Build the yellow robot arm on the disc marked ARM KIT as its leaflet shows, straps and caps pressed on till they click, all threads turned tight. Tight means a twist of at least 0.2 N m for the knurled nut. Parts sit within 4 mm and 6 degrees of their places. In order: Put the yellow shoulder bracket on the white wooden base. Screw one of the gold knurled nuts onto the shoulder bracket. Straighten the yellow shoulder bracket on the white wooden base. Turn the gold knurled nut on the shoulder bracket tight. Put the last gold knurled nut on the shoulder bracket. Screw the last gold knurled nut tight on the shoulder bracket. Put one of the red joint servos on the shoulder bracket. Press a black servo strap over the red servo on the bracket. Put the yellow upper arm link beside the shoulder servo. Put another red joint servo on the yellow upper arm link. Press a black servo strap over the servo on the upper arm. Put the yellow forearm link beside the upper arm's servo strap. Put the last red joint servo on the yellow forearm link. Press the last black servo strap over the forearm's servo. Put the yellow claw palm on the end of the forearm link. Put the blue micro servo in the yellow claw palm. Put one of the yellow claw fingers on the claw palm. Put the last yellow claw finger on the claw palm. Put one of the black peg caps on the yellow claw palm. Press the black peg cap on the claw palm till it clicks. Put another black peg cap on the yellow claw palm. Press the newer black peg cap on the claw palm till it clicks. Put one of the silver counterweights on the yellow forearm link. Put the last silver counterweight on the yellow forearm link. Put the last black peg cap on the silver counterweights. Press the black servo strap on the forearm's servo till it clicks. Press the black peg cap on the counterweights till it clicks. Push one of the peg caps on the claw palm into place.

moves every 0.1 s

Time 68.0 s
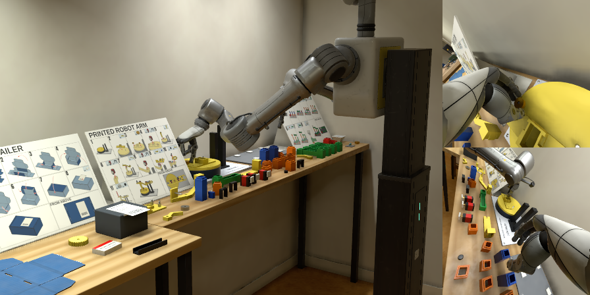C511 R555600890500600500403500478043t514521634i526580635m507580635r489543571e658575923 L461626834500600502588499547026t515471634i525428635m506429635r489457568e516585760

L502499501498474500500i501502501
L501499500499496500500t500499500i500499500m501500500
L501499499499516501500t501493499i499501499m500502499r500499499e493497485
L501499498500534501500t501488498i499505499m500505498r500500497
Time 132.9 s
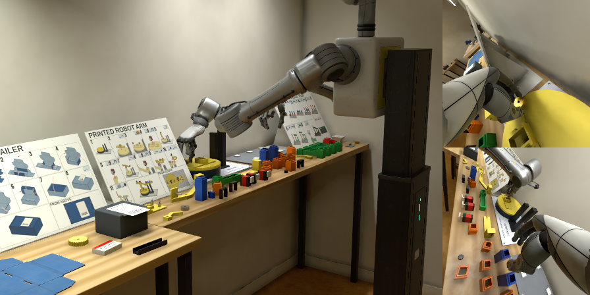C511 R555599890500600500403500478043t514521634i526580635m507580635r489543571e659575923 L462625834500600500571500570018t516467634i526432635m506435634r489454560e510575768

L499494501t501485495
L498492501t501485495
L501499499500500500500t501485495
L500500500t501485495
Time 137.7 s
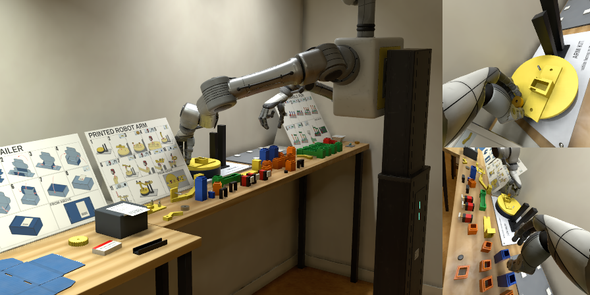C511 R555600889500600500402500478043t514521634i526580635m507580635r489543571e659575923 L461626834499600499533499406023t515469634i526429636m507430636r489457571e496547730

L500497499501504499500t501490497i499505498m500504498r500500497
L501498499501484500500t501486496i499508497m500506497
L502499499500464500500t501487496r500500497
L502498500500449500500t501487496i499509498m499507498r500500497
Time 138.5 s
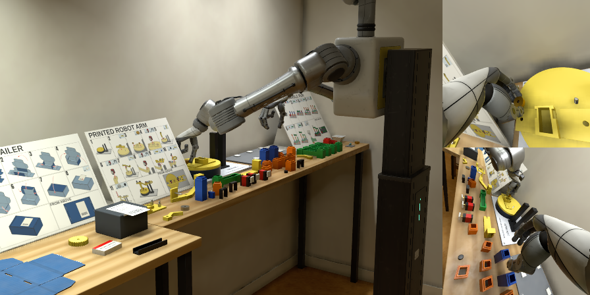C511 R555599889500600500403500478043t514521634i526580635m507580635r489543571e659575923 L461625833501600501600499496018t516467633i526431635m506434634r489456564e502567741

L500499501499440501500t501484495m500503498r500499497
L500499501498442501500t501487497i499505499m500501500
L501498501498455501500t500495499i500501500r500500501e513508553
L500499501498472501500t500500499i501499500m500501500
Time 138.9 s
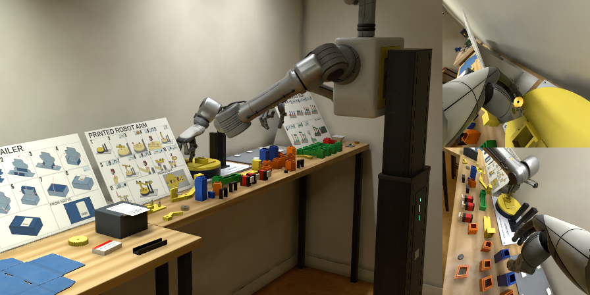C511 R555600890500600500403500478043t514521634i526580635m507580635r489543571e658575923 L461625834500600501577499564020t515468634i526431635m506433634r489455562e508574763

L499499500498495501500t500500499i500499500m500501499
L500499499499516501500t500500499i500498500m500500499
L500499498500535500500t500499500e488491466
L501498498500550500500
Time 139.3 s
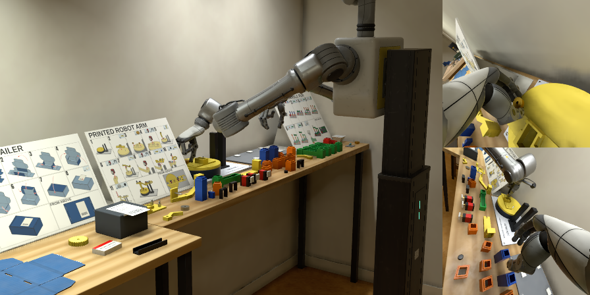C511 R555600890500600500403500478043t514521634i526580635m507580635r489543571e659575923 L461625834500600500593500536023t515470633i526430635m506432633r489455563e506573759

L501499498500557500500
L501500498501558499500m500501500e488477446
L501499498501558499500
L501498498501559499500
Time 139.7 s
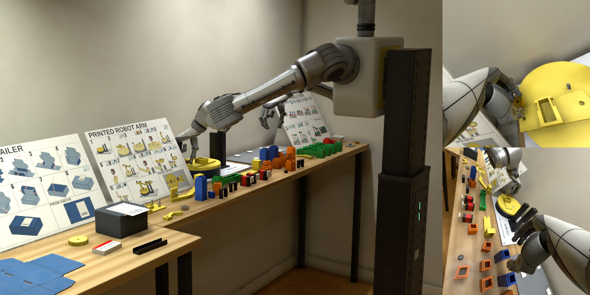C511 R555599889500600500402500478043t514521634i526580635m507580635r489543571e659575923 L461626834499600498588499452022t515469634i526429635m506432634r489455563e501563737

L501498499502558499500e489464472
L501498499502556498500t500501501i500499501m501497502r500501508
L501497499502543499500t500498501
L500496500502528500500t500497499i499502499m501500500
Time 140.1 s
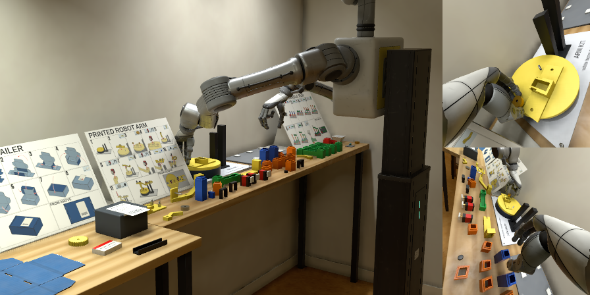C511 R555600889500600500402500478043t514521634i526580635m507580635r489543571e659575923 L461626833499600499534500406024t515468634i526427636m507429636r489456570e496547730

L501497500501506499500t501491497i499505498m500505498r500500499
L501498499501485499500t501487496i499507498m500508497r500500497
L502499499500466499500t501487497m500506498r500500497
L502499500500450500500t501487496i499506498m500507497r500500497
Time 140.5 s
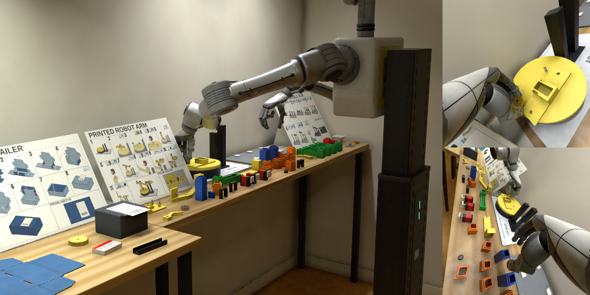C511 R555599889500600500403500478043t514521634i526580635m507580635r489543571e659575923 L461625833501600499560499420019t516465633i526430635m507430635r489456568e497551729

L501499501500442501500t500488496m499508497r500500497e512540521
L501499501500441501500t500488496r500500497
L500499501500441502500t500488496r500499497e509530546
L500499501499440502500t500487496i499507499r500499497
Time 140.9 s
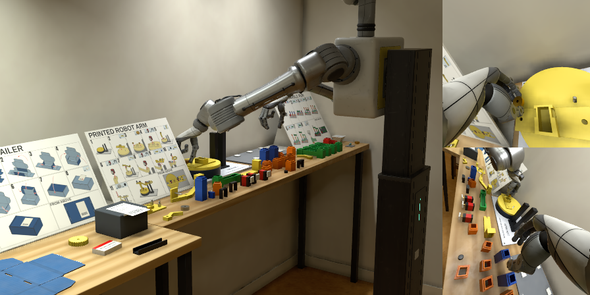C511 R555600889500600500403500478043t514521634i526580635m507580635r489543571e659575923 L461625834501600501600499494019t516466633i525431634m506432634r489456563e502566741

L500498500499441501500t500486496r500499497e513521561
L500498500499442501500t501485496i499505499r500499498
L500499500498454501500t500485495
L500499499498469501500t501485495m501505498r500498499
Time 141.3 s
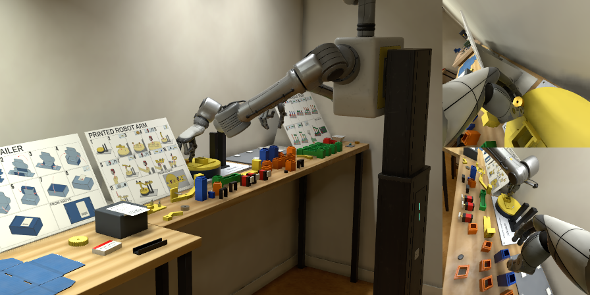C511 R555600890500600500403500478043t514521634i526580635m507580635r489543571e659575923 L461625834501600501578499563018t516466633i525431635m506432634r489454561e508574763

L500498498499484501500t500485495
L500498498499494501500t500485496
Lt500486496m500506498
Lt500486496
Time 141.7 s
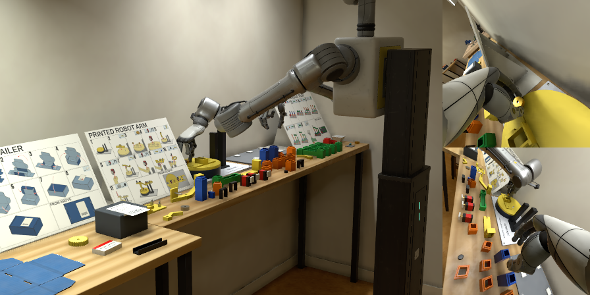C511 R555600890500600500403500478043t514521634i526580635m507580635r489543571e659575923 L461625834500600500572500570019t516466633i525431635m507432635r489453560e509574768

Lt500485495
L500499499500499500500t500485496
Lt500485496
L499497498t500486496e497496502
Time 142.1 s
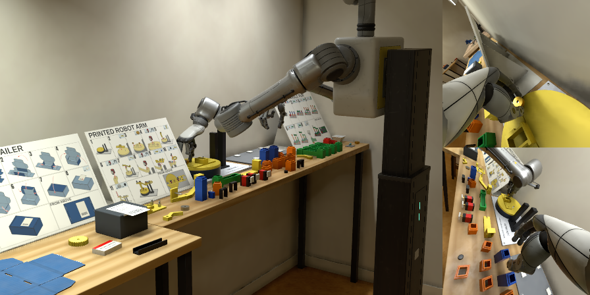C511 R555600890500600500403500478043t514521634i526580635m507580635r489543571e659575923 L461625834500600500571500570019t516466634i525431635m507432635r489453560e510574768

L499495498t500486496
L500494498t500485496
L500493498t500485496
L500492498t500485496
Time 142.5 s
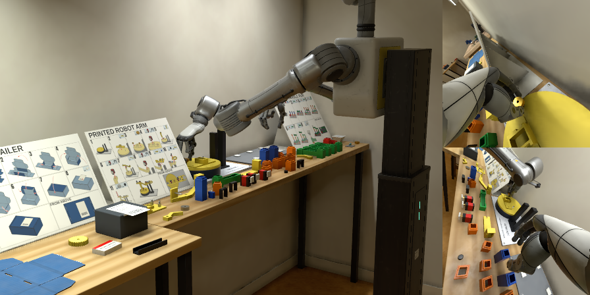C511 R555600890500600500403500478043t514521634i526580635m507580635r489543571e659575923 L461623834500600500571500570019t516466634i525431635m507432635r489453560e509573768

L500492498t500485495
Lt500486495
Lt499486495i499506498
Lt499487496i499507498
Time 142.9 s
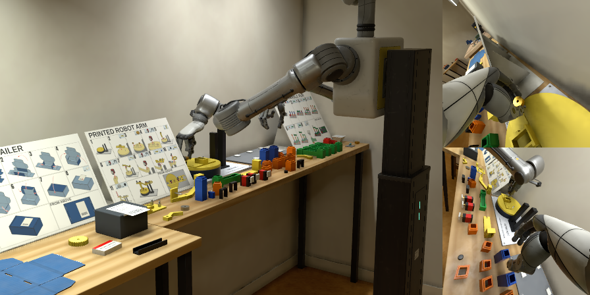C511 R555600890500600500403500478043t514521634i526580635m507580635r489543571e659575923 L461622834500600500571500571019t516465633i525430635m507431635r489453560e508573768

Lt499487496
Rt500499500i500501501m500501500 L501498500t499487496
Rt499496500i500505501m500505500 L501492499t499487496
Ri500505500 L500483499t499487496
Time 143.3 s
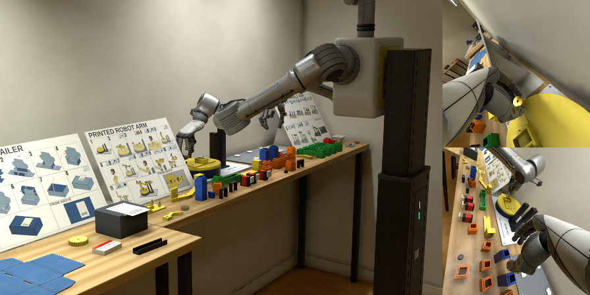C511 R555600890500600500403500478048t513519634i526583636m507583635r489543571e659575923 L461620834500600500571500571019t516466633i526430635m507431635r489453560e508573768

L500470499t499487496e485474498
Rt500498500 L501459499t499487496e474451495
R495499495500502500500 L501448497500502500500t499487496e470437491
R487499490499504500500 L503441494500505500500t499487496e473433488
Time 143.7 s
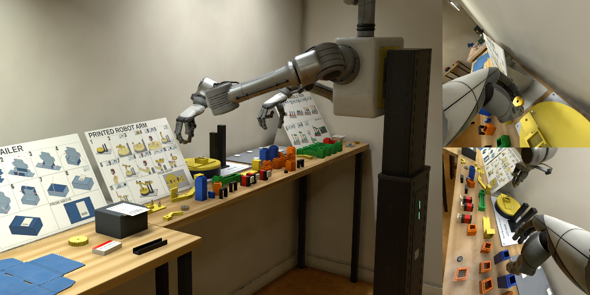C511 R553600888500600500402500480053t513516634i526585635m507585635r489543571e657576922 L461601834499600500573501569019t516465633i526430635m507431635r489453560e499555764

R476498483498508500500 L508454485500515499500t499487496e479441471
R466497477498511500500 L514476475500526499500t499487496e484448456
R456496471497514500500 L518494467499532498500t499487496e491464445
R450496466497516500500 L519503465499534498500t499487496e498481443
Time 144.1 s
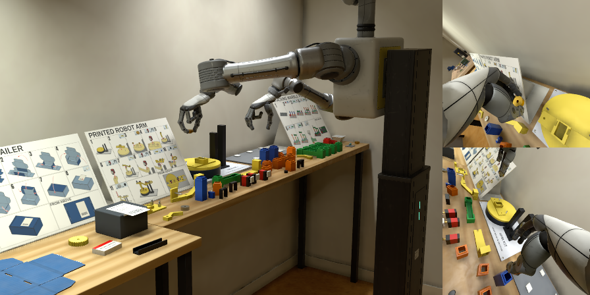C511 R537599879500600495400500497053t513516634i526585635m507585635r489543571e640582916 L468593824499600500593501536019t516465633i526430635m507431635r489453560e492534747

R446496464497517500500 L520506467500534498500t499487496e504491441
R445496464496518501500 L521507468500534498500t499487496e508495442
R446496465496518501500 L521507469500534499500t499487496e512495442
R447497465497517502500 L521507469500534499500t499487496
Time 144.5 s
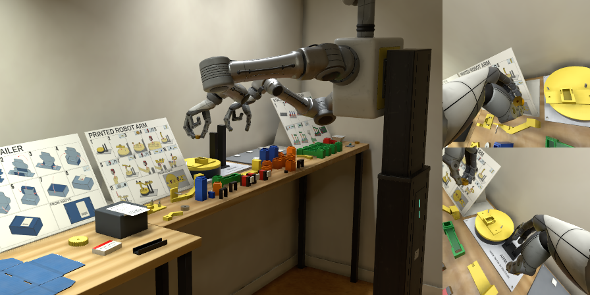C511 R513597863499599488403501523053t513516634i526585635m507585635r489543571e613585901 L476596810499600499599501486019t516465633i526430635m507431635r489453560e495530721

R447503465497517503500 L519505471501532499500t499487496
R450513466497517503500e458491465 L518506473501529499500t499487496
R454522469497516503500e463480479 L516505477500525500500t499487496
R457528474498515503500e469485475 L513503482500521500500t499487496
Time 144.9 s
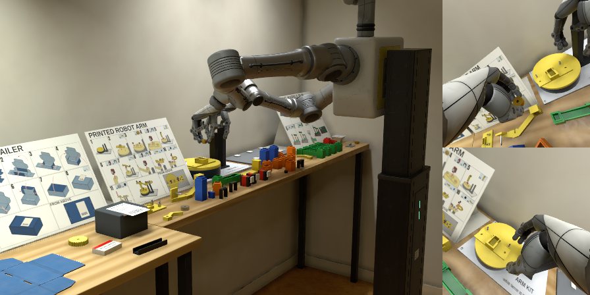C511 R490604849493599485411501546053t513516634i526585635m507585635r489543571e594581887 L482598799499600499585501448019t516465633i526430635m507431635r489453560e502525701

R464529479498513503500e475496466 L510502487501515499500t498487496
R471525481498510503500e481501465 L508501490501511499500t498487496
R479521485499508503500e487501472 L506501493500508499500t498487496
R486517490499506502500 L505500495500506500500t498487496
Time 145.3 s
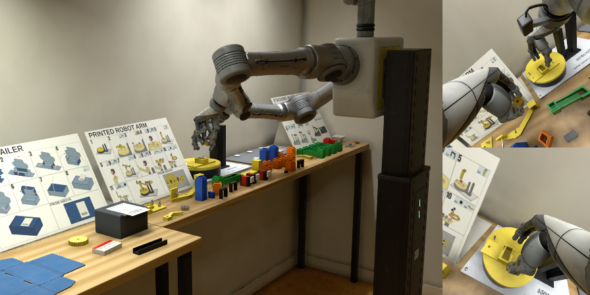C511 R478615841489598484418501558053t513516634i526585635m507585635r489543571e585579874 L484599795500600500576500435019t516466633i526430635m507431635r489453560e506521694

R494514496 L504500497500504500500t498487496
R499511499 L503500498500503500500t498487496
R501508501 L502499499t498487496
R501505501 Lt498487496
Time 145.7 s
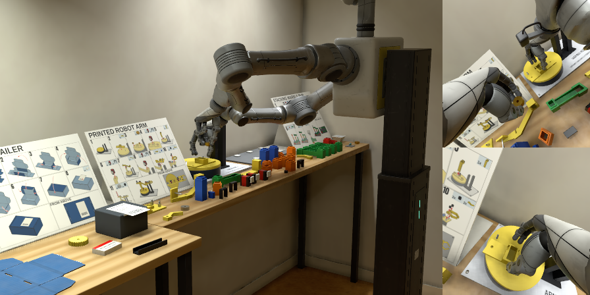C511 R476620841489598483419501559053t513516634i526585635m507585635r489543571e585580871 L485600794500600500574500432019t516466633i526430635m507431635r489453560e507521692

R502503500 L502499500t498487496
Lt498487496
Lt498487496
R501499500 Lt498487496
Lt498487496
Lt498487496
Lt498487496
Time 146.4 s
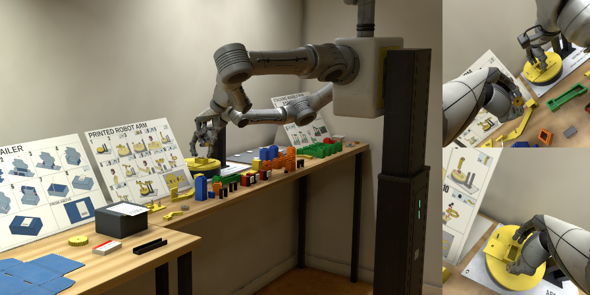C511 R476621840488598483419500559053t513516634i526585635m507585635r489543571e585581870 L485600794500600500574500433019t516466633i526430635m507431635r489453560e507521692

L502498500500501500500t498487496
R502499501 Lt498487496
R503498502 L502499500500500500500t498487496
Lt498487496
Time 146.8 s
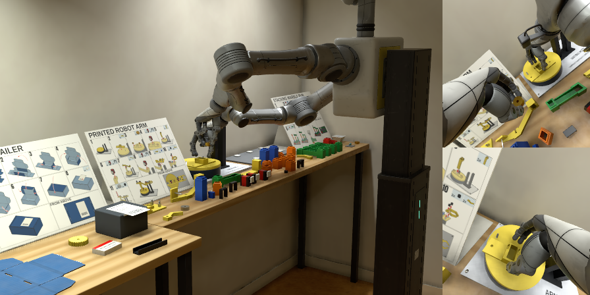C511 R477620841488598483419500559053t513516634i526585635m507585635r489543571e585581871 L485600794500600500573500432019t516466633i526430635m507431635r489453560e508520692

Lt498487496
Lt498487496
Lt498487496
R501501501 Lt498487496
R501506501 Lt498487496
R501510501499501501500 Lt498487496
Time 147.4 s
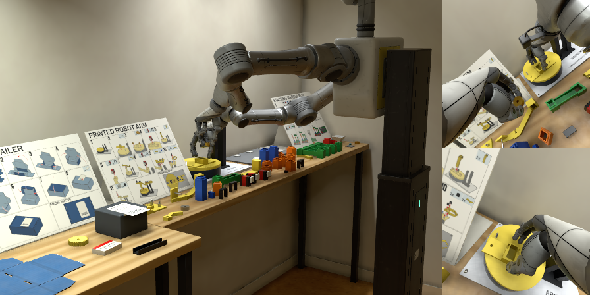C511 R477622841488598483419500559053t513516634i526585635m507585635r489543571e585581870 L485600794500600500573500432019t516466633i526430635m507431635r489453560e507520692

R501509501 Lt498487496
R501507500 Lt498487496
R501505500 Lt497487496
R502503500t501504500i500497500m500497500 Lt497487496
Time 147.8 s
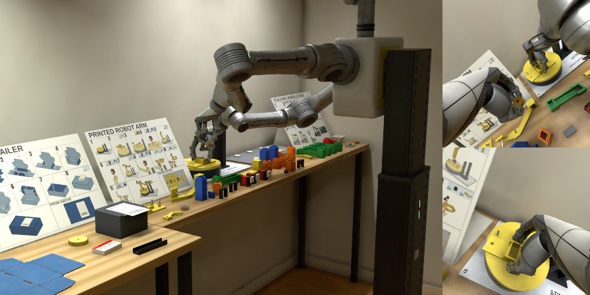C511 R476625841488598483420500560053t513516634i526585635m507585635r489543571e586583869 L485600794500600500573500432019t516466633i526430635m507431635r489453560e507520692

R502501500t501506500i500495500m500495500 Lt497487496
R502500500i500495500m500495500 Lt497487496
Rt501505500i500495500m500495500 Lt497487496
Rt500501500i500495500m500498500 Lt497487496
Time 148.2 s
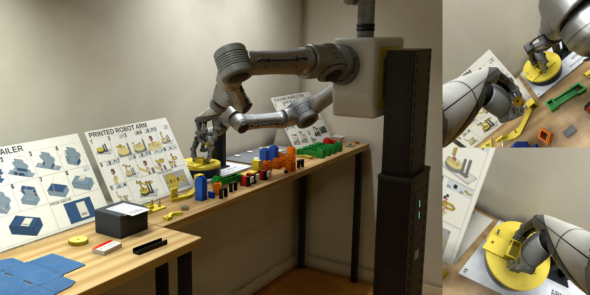C511 R477626841487598483420500560043t514521634i526580635m507580636r489543571e586583869 L485600794500600500573500432019t516466633i526430635m507431635r489453560e507520692

Rt500504499i500499500 Lt497487496
Rt501517497i499494499m499493498r500500498 Lt497487496
Rt503529492i498488497m499487496r500500497 Lt497487496
Rt503532490i498484496m499484494r500500497 Lt497487496
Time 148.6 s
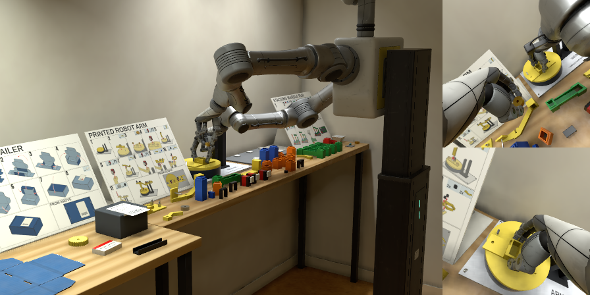C511 R477626841487598483420500560039t514524634i525579635m507579635r489543569e586583869 L485600794500600500573500432019t516466633i526430635m507431635r489453560e507520692

Rt503532490i498482496m499482494r500500497 Lt497487496
Rt503532490r500500497 Lt497487496
R501496500t503532490r500500497 Lt497487496
R501488500t503532490r500501497 Lt497487496
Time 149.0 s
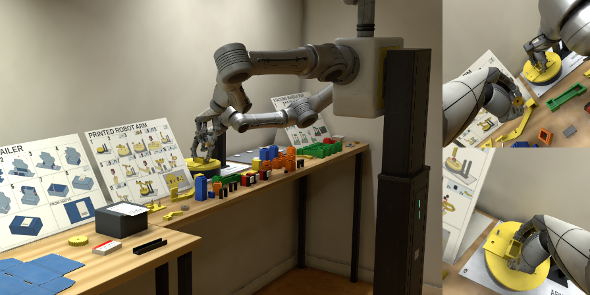C511 R476625841487598483420500560039t514523634i525579635m506579635r489544565e586583869 L485600794500600500573500432019t516466633i526430635m507431635r489453560e507520692

R499483502t503533490r500501497 Lt497488496
R493485505501499500500t502533490m500484495r500501497 Lt497488496
R489490507t502533490r500501497 Lt497487496
R489494507t502533490 Lt497487496
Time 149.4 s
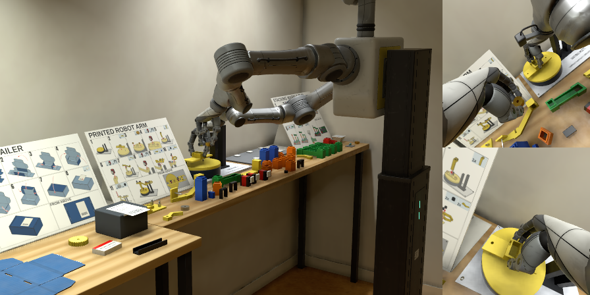C511 R473620843488598483419500559039t514523634i525578636m507578635r489545561e583580870 L485600794500600500573500432019t516466633i526430635m507431635r489453560e507520692

R491498507t502534489i499485496r500501499 Lt497487496
R494499505t502534489r500501499 Lt497487496
R498499503t502534489 Lt497487496
R500499501t502533489i498484496 Lt497487496
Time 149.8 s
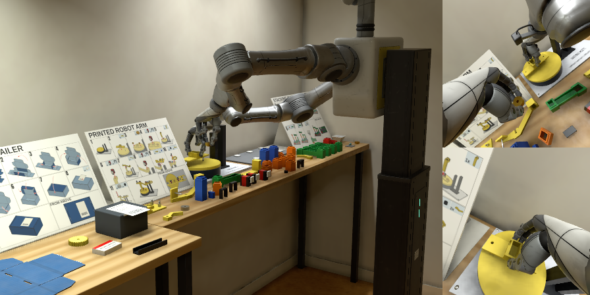C511 R470620845488598483419500559039t514523634i526578635m507578635r489546560e581577869 L485600794500600500573500432019t516466633i526430635m507431635r489453560e507520692

R501499501t502533489 Lt497487496
Rt502533490 Lt497487496
Rt502533490 Lt497487496
Rt502533490 Lt497487496
Rt502533490 Lt497487496
Rt502533490 Lt497487496
R502499502500501501500t502533490 Lt497487496
R502500502499502502500t502533490 Lt496487496
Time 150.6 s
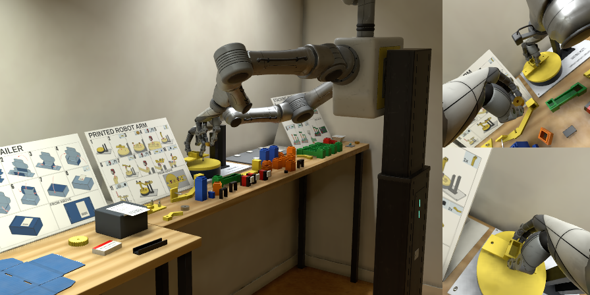C511 R470620846487598483420499560039t514523634i526578635m507578635r489546560e582578869 L485600794500600500573500432019t516466633i526430635m507431635r489453560e507520692

R501502501t502533490 Lt496487496
R501504501t502533490e498497499 Lt496487496
R502504500t502533490 Lt496487496
R502504500t502533490 L501499500t496487496
